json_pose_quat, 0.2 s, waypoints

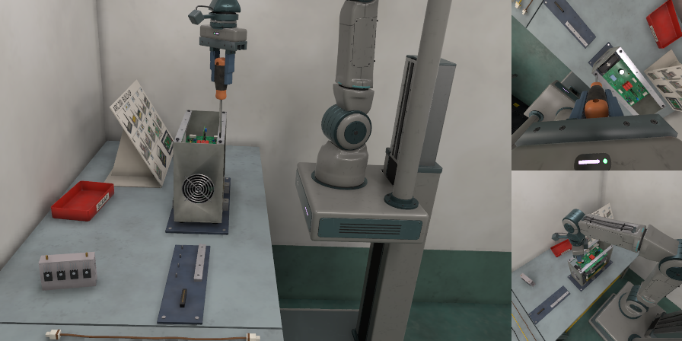R 412 108 416, 0 0 -100, 78 -63 1, 31. Base. Camera 388 1250 639, -6 -92 -38, -100 4 6
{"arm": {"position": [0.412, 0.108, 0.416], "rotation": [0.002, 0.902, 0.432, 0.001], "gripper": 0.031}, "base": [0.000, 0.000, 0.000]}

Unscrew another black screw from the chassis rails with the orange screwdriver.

{"arm": {"position": [0.412, 0.109, 0.416], "rotation": [0.003, 0.974, 0.227, 0.000], "gripper": 0.022}}
